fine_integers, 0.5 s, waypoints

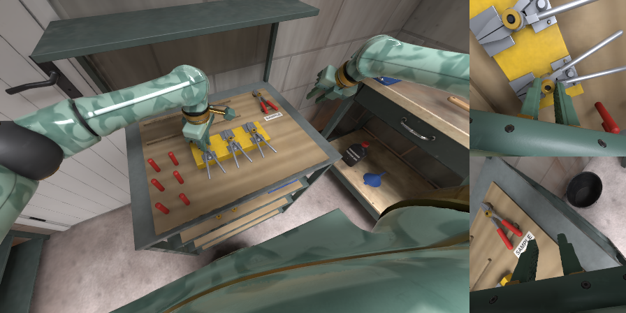R 516 -477 124, 50 4 -86, -51 -79 -33, 29. L 488 -49 75, 0 0 -100, -82 58 0, 19. Base. Camera 156 -26 482, 52 -20 -83, -36 -93 0
51565,-47695,12422,-27054,9085,-7087,2890,48849,-4940,7452,-14398,27888,4,1905,0,0,0

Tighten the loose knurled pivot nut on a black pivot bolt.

51529,-47589,12458,-27056,9086,-7088,2890,48813,-5076,7303,1677,31333,45,1094,-1,-2,-1
